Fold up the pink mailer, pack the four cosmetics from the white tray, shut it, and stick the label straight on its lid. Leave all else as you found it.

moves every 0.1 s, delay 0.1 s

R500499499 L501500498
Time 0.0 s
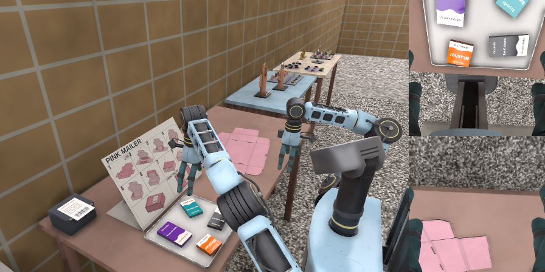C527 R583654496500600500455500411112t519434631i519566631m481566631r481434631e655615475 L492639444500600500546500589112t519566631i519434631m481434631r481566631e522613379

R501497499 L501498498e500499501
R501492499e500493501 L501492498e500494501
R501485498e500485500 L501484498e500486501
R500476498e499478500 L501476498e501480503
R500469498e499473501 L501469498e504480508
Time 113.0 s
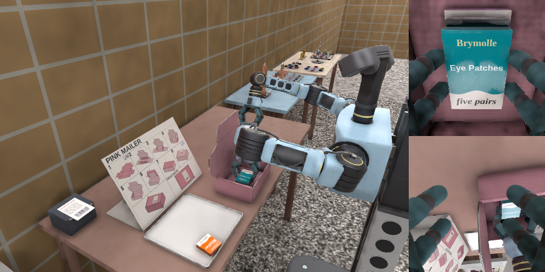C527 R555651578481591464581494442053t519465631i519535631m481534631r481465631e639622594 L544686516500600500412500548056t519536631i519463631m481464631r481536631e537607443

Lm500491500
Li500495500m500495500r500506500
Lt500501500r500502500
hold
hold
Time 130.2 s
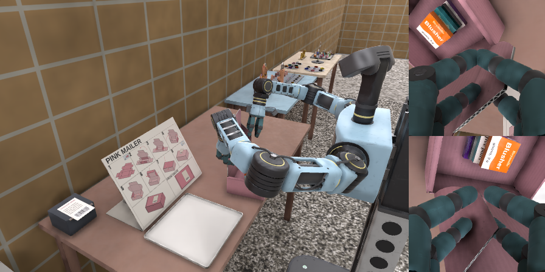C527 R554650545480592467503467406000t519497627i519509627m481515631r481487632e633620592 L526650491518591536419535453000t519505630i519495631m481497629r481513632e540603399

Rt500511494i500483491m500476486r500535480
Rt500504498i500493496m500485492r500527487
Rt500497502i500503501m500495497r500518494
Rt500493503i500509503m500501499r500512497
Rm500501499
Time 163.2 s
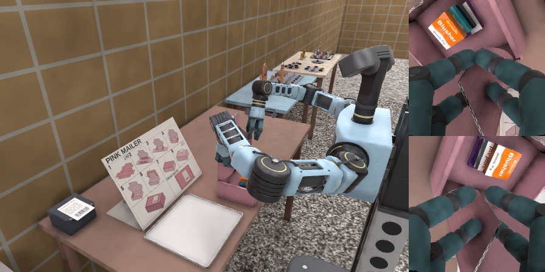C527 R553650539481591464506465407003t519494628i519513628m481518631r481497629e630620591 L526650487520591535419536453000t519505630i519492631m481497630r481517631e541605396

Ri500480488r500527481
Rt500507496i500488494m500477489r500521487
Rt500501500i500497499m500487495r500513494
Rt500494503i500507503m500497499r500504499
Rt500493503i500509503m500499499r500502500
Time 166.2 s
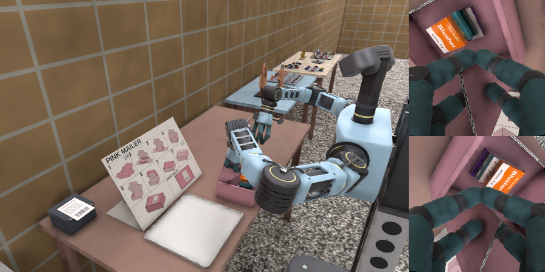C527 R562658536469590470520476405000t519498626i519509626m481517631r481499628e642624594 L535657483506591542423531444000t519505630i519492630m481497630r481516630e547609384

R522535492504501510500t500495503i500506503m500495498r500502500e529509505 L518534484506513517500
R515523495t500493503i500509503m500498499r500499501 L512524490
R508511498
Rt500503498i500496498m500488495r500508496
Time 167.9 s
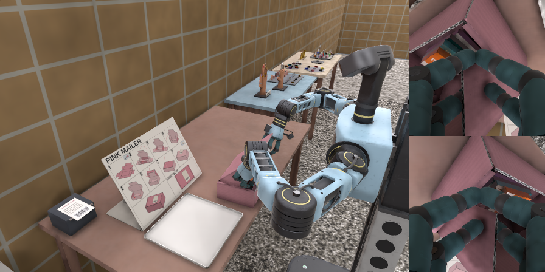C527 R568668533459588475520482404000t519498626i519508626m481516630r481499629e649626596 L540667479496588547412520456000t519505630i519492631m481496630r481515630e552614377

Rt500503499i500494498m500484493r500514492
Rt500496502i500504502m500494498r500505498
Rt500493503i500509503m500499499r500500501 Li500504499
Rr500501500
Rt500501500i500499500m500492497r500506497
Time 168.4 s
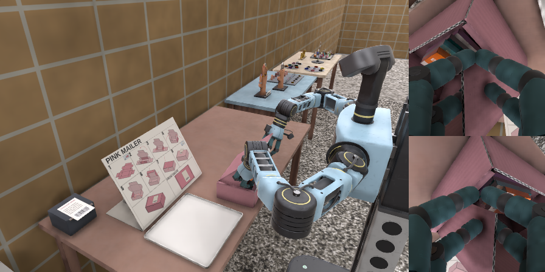C527 R568668533459588475520482404006t519492629i519515629m481518630r481498629e649626596 L540667479496588547412520456000t519505630i519492631m481496630r481515630e552614377

Rt500512495i500484493m500479491r500518489
Rt500519490i500473485m500470484r500526481 Li500504498
Rt500515491i500477487
Rt500508495i500487493m500478489r500520487
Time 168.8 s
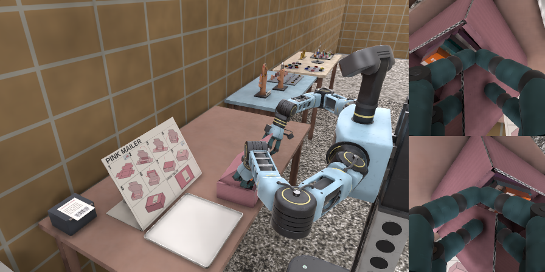C527 R568668533459588475520482404000t519498627i519508627m481516630r481499629e649626596 L540667479496588547412520456000t519505630i519492631m481496630r481515630e552614377

Rt500501500i500497499m500487495r500511494
Rt500494503i500507503m500497499r500502500
Rt500493503i500509503m500499499r500500501
Ri500507502r500501500
Rt500505498i500493497m500487495r500511494
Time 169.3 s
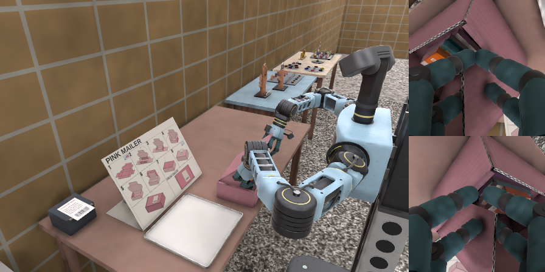C527 R568668533459588475520482404007t519492630i519515629m481518631r481498630e649626596 L540667478496588547412520456000t519505630i519492631m481496630r481515630e552614377

Rt500515492i500478489m500475488r500522485
Rt500518489i500473485m500470484r500526481
Rt500513492i500480488
R504500496499499498500t500504497i500489494m500479490r500516489
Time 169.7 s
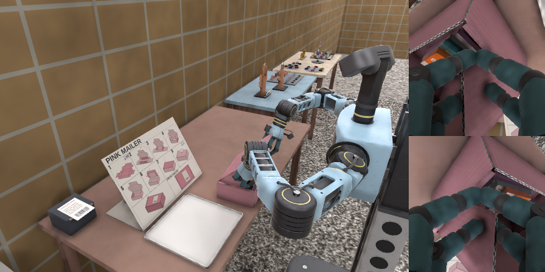C527 R568668533459588475520482404000t519498627i519508626m481516630r481499629e649626596 L540667479496588547412520456000t519505630i519492631m481496630r481515630e552614377

R508500491498497496500t500483503i500510502m500499498r500491500
R513499491499489496500t500469505i500529505m500518501r500473503
R516498494502479497500t500465504i500533505m500523501r500466503
R516497502506467500500i500526503m500524501r500464501
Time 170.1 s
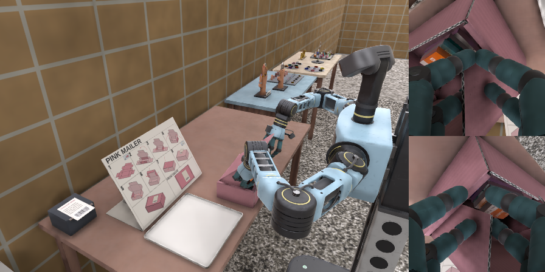C527 R571668531465589471528481406040t519472631i519528631m481526631r481480631e649626596 L540667478496588547412520456000t519505630i519492631m481496630r481515630e552614377

R515496509508459503500i500512500m500512500r500480499
R506488517508461504500r500492500
R496478523506468504500t500499500
R483463530506472503500t500501500r500501500
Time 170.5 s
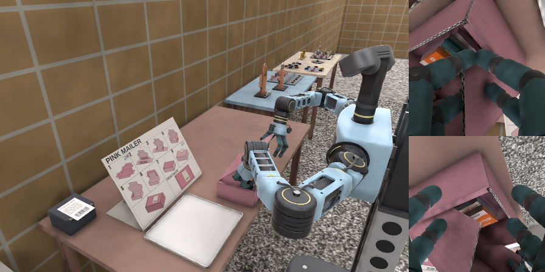C527 R574665535475591467565490424063t519460631i519540631m481538631r481461631e651625596 L540667478496588547412520456000t519505630i519492631m481496630r481515630e552614377

R473452534507472503500i500499500
R460447525508474501500e453479490 Le499501501
R449448510510477500500
R442455488513483498500t500501500i500499500
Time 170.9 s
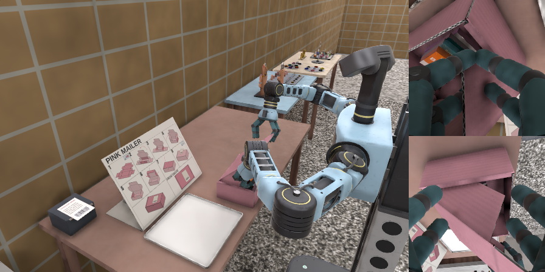C527 R563649544484593468584496446062t519461631i519539631m481538631r481462631e638620594 L540667479496588547412520456000t519505630i519492631m481496630r481515630e552615377

R441462468515487497500
R452472448516492496500 Li500503499
R466481432517496495500e434468441
R479488422517499495500e444468436
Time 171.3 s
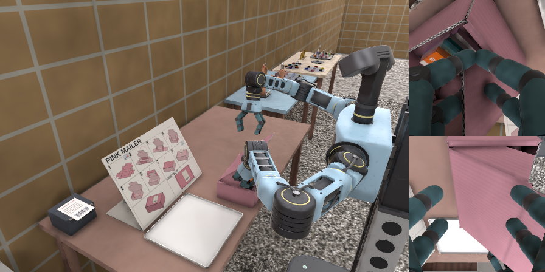C527 R546639532493598481590498457061t519462631i519539631m481538631r481462631e612610579 L539667478496588547412520456000t519505630i519492631m481496630r481515630e552615377

R489492419517500495500 Le499496502
R499499429514500496500
R508505445510500497500
R511507467
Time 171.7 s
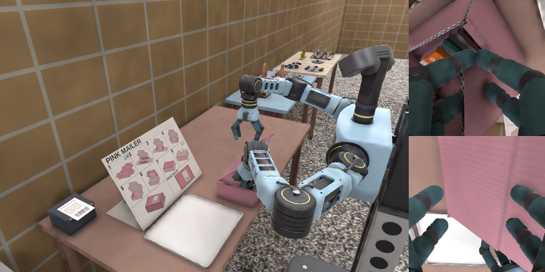C527 R544638508499600498590500457061t519462631i519539631m481538631r481462631e599602560 L539667478496588547412520456000t519505630i519492631m481496630r481515630e552614377

hold
R505502495
hold
Li500503498
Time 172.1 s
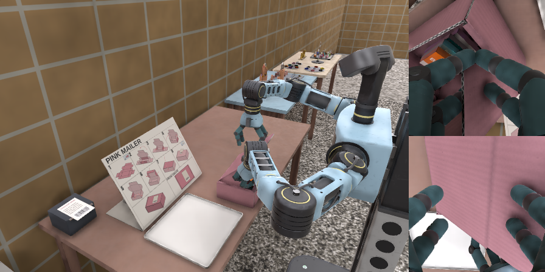C527 R545639504500600500590500457060t519462631i519539631m481538631r481462631e598602558 L539667478496588547412520456000t519505630i519492631m481496630r481515630e552614377

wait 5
R500500502500502500500t500490500i500509500m500510500r500490500 L504501498500501500500t500499500i500502499m500502499r500498500
R500499503500503500500t500488500i500511500m500512500r500488500 L508502496499502499500t500508501i500494501m500494501r500503501
R500499503 L512503493498503498500t500518501i500483501m500482501r500510501
Ri500506500 L514503491498505498500t500522501i500479501m500477501r500513501
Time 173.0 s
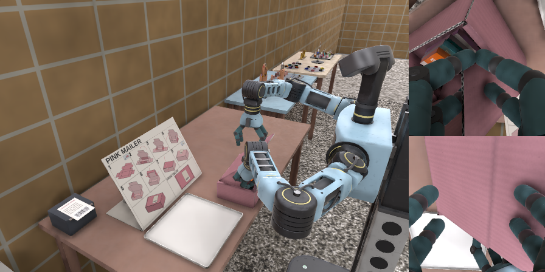C527 R545639505500600500589500455077t519453631i519546631m481546631r481454631e598602558 L541667478497588547412520457003t519508631i519490631m481493631r481516630e552614376

R500499501i500504500m500504500 L514501489497513500500t500518500i500484500m500481500
R500500501i500504500 L512498487496523503500t500509500
R500502501m500503500 L507497484497534506500
R502505500 L500496483497541509500r500501500
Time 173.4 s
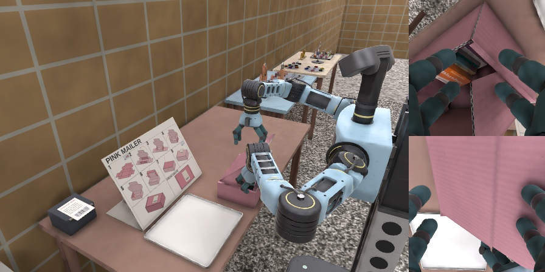C527 R545639505500600500589500455083t519450631i519549631m481550631r481450631e598602558 L545668474504590544406518472041t519529631i519472631m481473631r481528631e554615374

R508513497501500501500 L488494486499542510500
R514522494501500502500i500502500 L475492491500539510500t500499500i500501500
R521531491502500504500 L462489497501542512500
R524536490503500506500i500501500 L455486504502547515500e479487524
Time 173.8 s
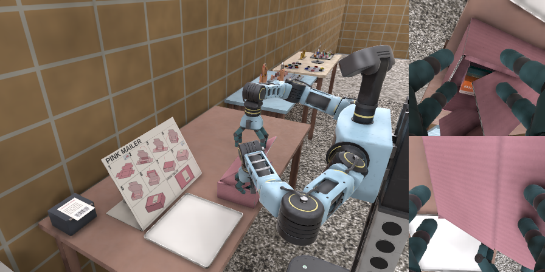C527 R547644504499600501589502455085t519450631i519551631m481551631r481450631e598605560 L540666469513591539402507516041t519528631i519471631m481472631r481528631e553615375

R524539490504500508500m500499500 L459487514504553517500e475484531
R523541490504500508500 L469489526505556519500
R520541491504500508500i500499500 L485493540506557520500
R517539492503500508500 L499496552508557521500
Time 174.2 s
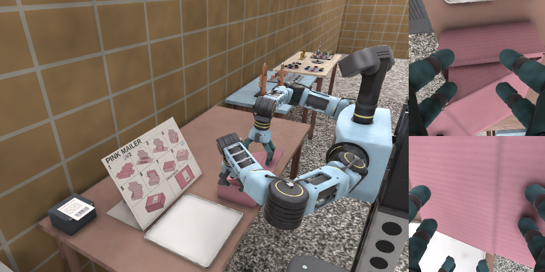C527 R554657501490599505588511455085t519450631i519551631m481551631r481450631e599609563 L527662474518592534427489568040t519528631i519472631m481472631r481528631e545610386

R514535494503500508500 L509499560508557521500
R511530496503500508500e499507500 L513500564509557521500
R508523497503500508500e499503499 L515501565510557521500
R506516498503499507500 L516504563510556520500
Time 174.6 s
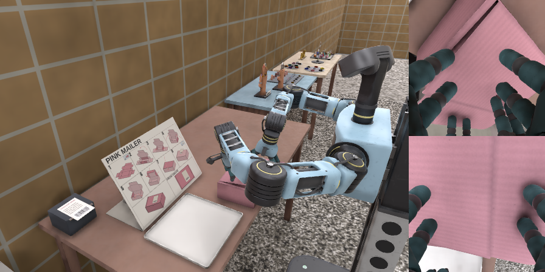C527 R557668499481598509587521455084t519450631i519550631m481550631r481450631e599612563 L529662493517594530486472595040t519528631i519472631m481472631r481528631e537608404

L514512552508546517500
L511522539506534513500
L507528523504520508500
L504528511
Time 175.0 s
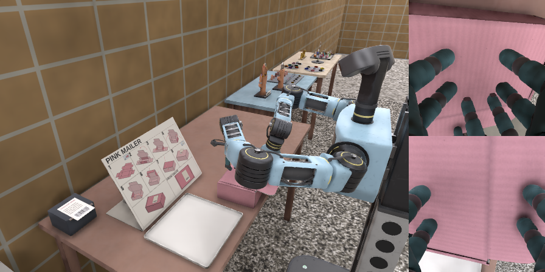C527 R558671498477597511586526456083t519450631i519550631m481550631r481450631e599612563 L533666509516594530538466586040t519528631i519472631m481472631r481528631e534610417

L502520504
hold
L502507501
Li500498501
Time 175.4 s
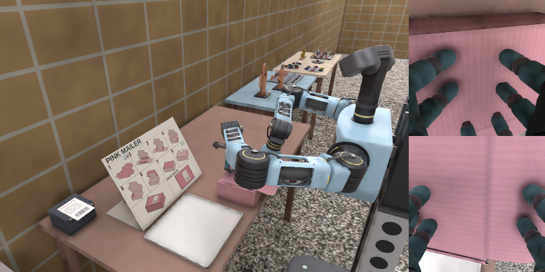C527 R559671498477597511586526456083t519450631i519550631m481549631r481450631e599612563 L533671510515594530543466584038t519528631i519474630m481474630r481528631e534612418

hold
Li500497501m500496502
R504501499501500502500t500492499i500510499m500510499r500492500
R511501495503500506500t500492500i500511499m500512499 Li500496502m500495502
R513505494505500510500i500512499m500513499
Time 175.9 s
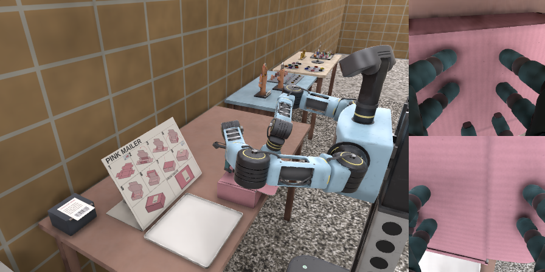C527 R559671498476596512586527456090t519446631i519553631m481552631r481447631e599612563 L533671510515594529543467584038t519528631i519474630m481474630r481528631e534612418

R507511497507500515500i500509499m500510499 Li500495502m500494502
R497516502508500517500i500502500m500508499 Lm500494502
R489518506508500516500i500498501
R494517504507500514500m500504499 Lm500494503
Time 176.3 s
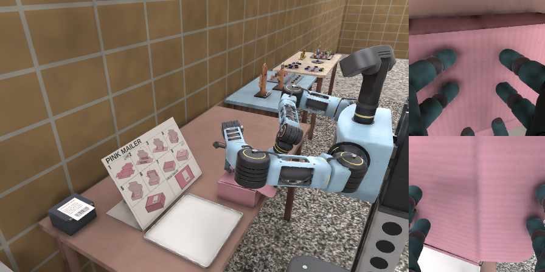C527 R560674497462591519581542459104t519442631i519562630m481562631r481443631e597611560 L533671510515594529543467584038t519528631i519473631m481474630r481528631e534612418

R507516497505500510500i500495501m500501499 Li500495501m500493503
R519512491501500502500i500494501
R524508489497500493500i500496501m500499500 Li500494501
R520502491493500485500m500496501 Lm500492503
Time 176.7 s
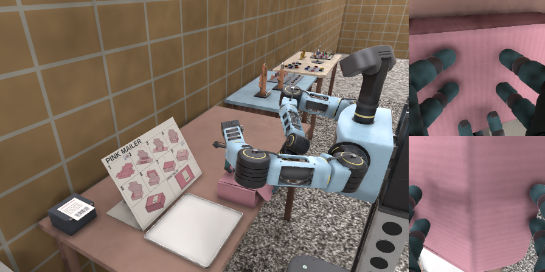C527 R562678496455587522577550461096t519442631i519554632m481563630r481442631e596613557 L533671510515594529543467584038t519528631i519473631m481474631r481528631e534612419

R512496495491500481500i500503500m500495501
R505493499491500483500i500502500 Lm500491502
R501494501494500489500 Li500494501
Li500493501
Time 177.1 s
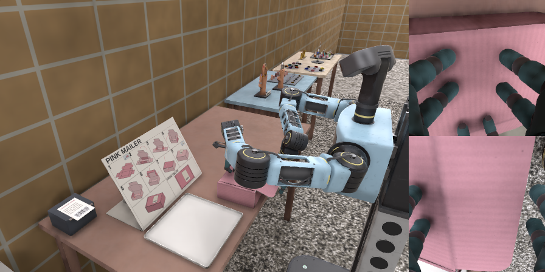C527 R567678494470594515584533457098t519442631i519557632m481559631r481442631e597614560 L533671510515594529543467584039t519528631i519473631m481473631r481528631e534612419

Lm500491502
Lm500491502
hold
hold
Lm500490502
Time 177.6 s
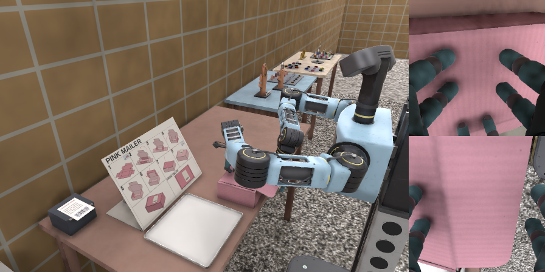C527 R566677494475596513586528457099t519442631i519557632m481558631r481442631e597615561 L533671510515594529543467584039t519528631i519472631m481473631r481528631e534612419

R500500500
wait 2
R499500501499500498500 L495495504e500497503
R498499501498500497500 L486484508m500489502e500494508
R498499502498500497500 L469482515m500490501e500495517
R499499501 L457488520501499500500i500502499m500500499e500500526
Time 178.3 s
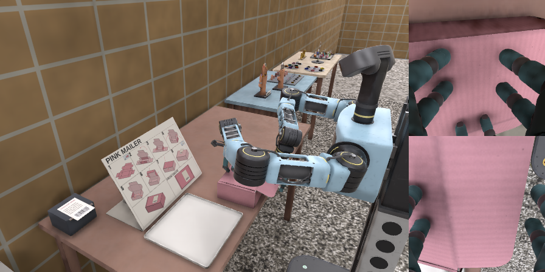C527 R566677494477597511586526456099t519442631i519557632m481558631r481442631e597615561 L530669512516594529543467584044t519528631i519467632m481465633r481528631e534611420

R500500501500500499500 L455509521i500504499m500507499
R499500501 L462529518i500505499m500508499
R498500501 L480540509501499501500m500506499
R497500502 L498539501
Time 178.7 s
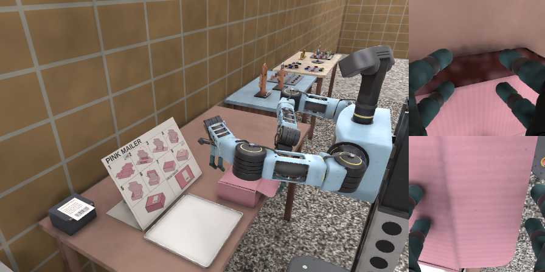C527 R565677494478597511586525456099t519442631i519557632m481558631r481442631e598615561 L517672518516594530542466584041t519528631i519470631m481470632r481528631e534613429

R497499502501500502500 L508528496
R496497503502500505500r500499500 L509516496
R493492504505500511500
R490487505508500516500 L504503499
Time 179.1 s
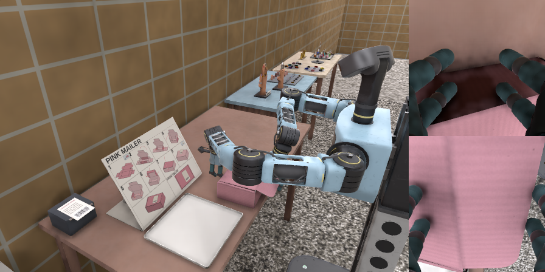C527 R564676495473595513585530457101t519442631i519559631m481559631r481442631e598614561 L518681517515594531542466584040t519528631i519472631m481472631r481528631e533618429

R486483507508500515500i500499500e500480496
R481481510506500511500i500496500m500496501
R477479512501500504500i500494501m500494502
R474478514498500497500i500491502m500491503
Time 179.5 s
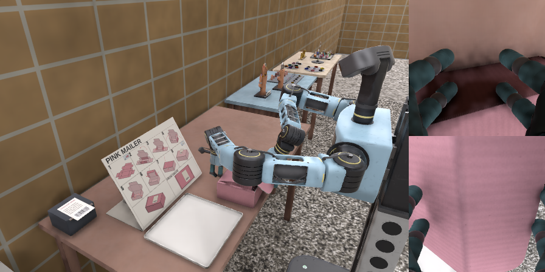C527 R559671497462590519581543460106t519442631i519564629m481564629r481442631e597610560 L518681517515594531542466584040t519528631i519472631m481472631r481528631e533618429

R472482515495500491500i500490503m500490503
R472487515494500488500i500490503m500490503
R473496514493500487500i500491502m500491502
R476504512493500487500i500492502m500492502
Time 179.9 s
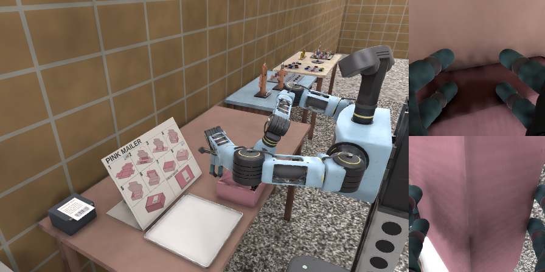C527 R550666502473595514585530458100t519442631i519558631m481558631r481442631e599609563 L518681517515594531542466584040t519528631i519472631m481472631r481528631e533618429

R483514509493500486500
R491520505492500485500
R496520502491500483500
R499516501491500483500i500497501
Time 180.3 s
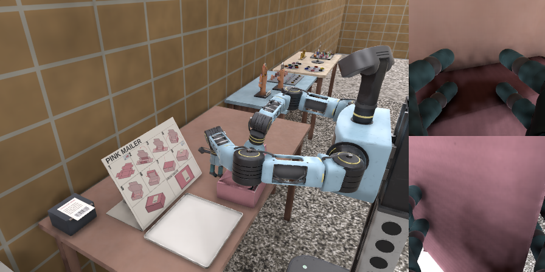C527 R545670504487599506589514456098t519441631i519555632m481555632r481441631e598613562 L518681517515594531542466584040t519528631i519472631m481472631r481528631e533618428

R501514501493500486500i500498500m500497500
R503510500m500498500r500502500
R512497496500500500500t500502501i500498500m500498500r500503501
R523483490504500507500i500498500
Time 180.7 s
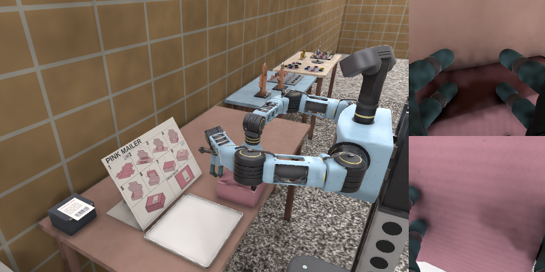C527 R547671503496600501589504455102t519439630i519557631m481557631r481439630e598616561 L518681517515594531543466584040t519528631i519472631m481472631r481528631e533618429

R538471483504500507500t500505501m500498500r500505502e506479507 L502500500
R549466477502500504500i500501500m500501500e505477504
R544485480498500497500t500501500i500502500m500503500r500501501
R532510485496500492500t500499500i500503500r500499500
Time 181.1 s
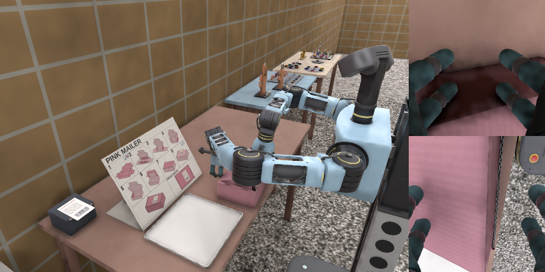C527 R559663497490599505589511456096t519444631i519556631m481556632r481443631e599610563 L518681517515594531542466584040t519528631i519472631m481472631r481528631e533618428

R519533492496500491500
R511543496496500492500
R507535498
hold
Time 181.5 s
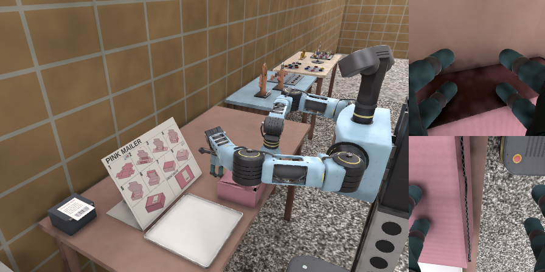C527 R564674495499600500589501455100t519442631i519558631m481558632r481441631e599617563 L518681517515594531542466584040t519528631i519472631m481472631r481528631e533618428

hold
hold
Rr500503501
hold
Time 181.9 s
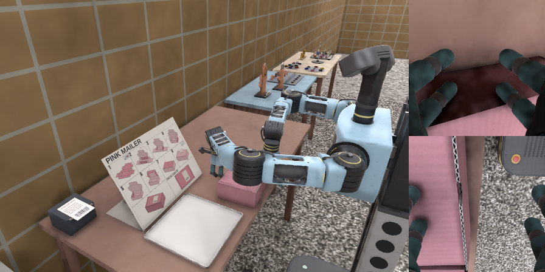C527 R564675495498600501589502455102t519440630i519558631m481558632r481440631e599618563 L518681517515594531542466584040t519528631i519472631m481472631r481528631e533618428

R501495501t500507501i500496500m500496500r500507501 L500493500t500494500i500505500m500505500r500495500
R501481503 L498482501
R500468515499502498500i500496500 L496466501500499499500i500505500m500505500r500495500
R499462535500504499500t500505500i500496500m500497500r500505500 L496452499500497499500t500496500i500505500m500505500r500495500
R498467554500506500500t500504500i500496500m500497500r500504500e527486535 L497446492502490496500t500497499i500504499m500505499r500496499
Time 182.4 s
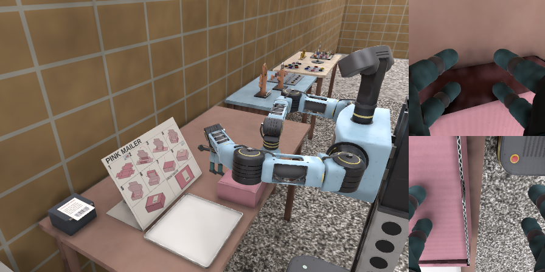C527 R564671496499600500589501455092t519446631i519555631m481554632r481445631e599616564 L517677518515594531542465584030t519522631i519476631m481476631r481524631e533616428

R498476568500507500500t500504500i500496500m500497500r500504500e534490540 L501450479505480491500t500491497i500512496m500513496r500488496
R497483574500507500500t500505500i500496500m500497500r500504500e539494541 L505459467508470486500t500497499i500504499m500504499r500497499
R497487577501508499500i500496500m500497500r500504500e540499538 L508468459509465483500t500494499i500508498m500508498r500492498
R497488577501508499500t500504500i500496500m500497500r500504500e541499534 L509474455510462482500t500504502i500496502m500495502r500504502
